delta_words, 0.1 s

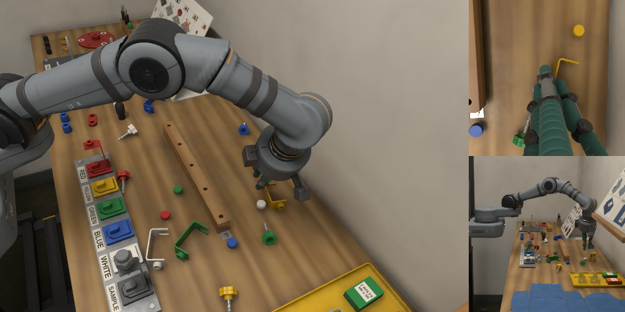R 89 590 547, -11 90 41, 34 -36 87, 20. Base. Camera 672, 3 69 73, 100 -4 0

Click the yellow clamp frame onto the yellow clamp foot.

R right 17 down 16 away 1 tipright 1
